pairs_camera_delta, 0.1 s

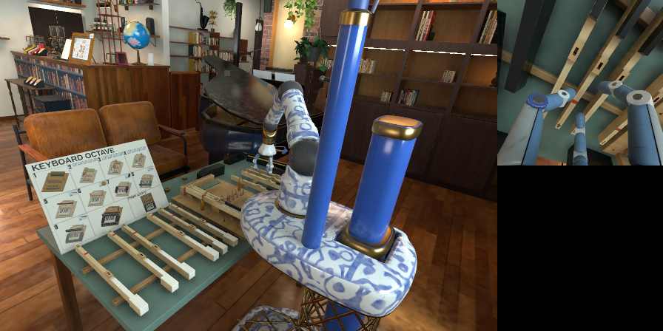R 89 22 1495, -8 92 39, -61 26 -75, 48, tips 0 -17 147, 34 20 146, -34 20 146. Base. Camera 650, 8 -92 -38

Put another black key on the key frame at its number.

position x=-2 y=+11 z=+5 grip=-1 index index_x=+0 index_y=+1 index_z=+0 middle middle_x=+0 middle_y=+0 middle_z=+0
